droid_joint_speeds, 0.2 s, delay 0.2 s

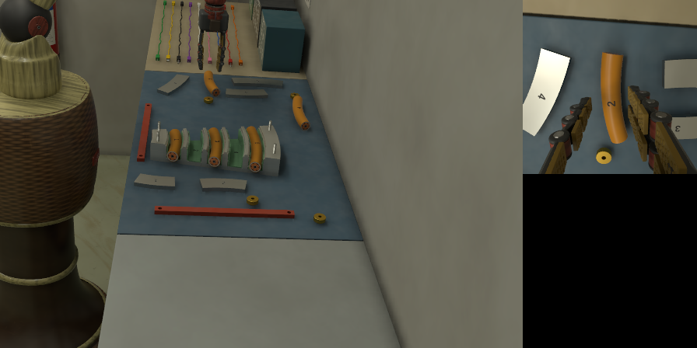R joints -49 33 25 76 0 48 126, 462 505 82, -1 -2 -100, 97 24 -2, 47. Torso joints 277. Base. Camera 641 -1599 935, 1 86 -51, 99 4 10

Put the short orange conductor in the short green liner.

[0.00, 0.01, 0.00, -0.01, 0.00, 0.01, 0.00, 0.64, 0.000, 0.000, 0.000, 0.00]
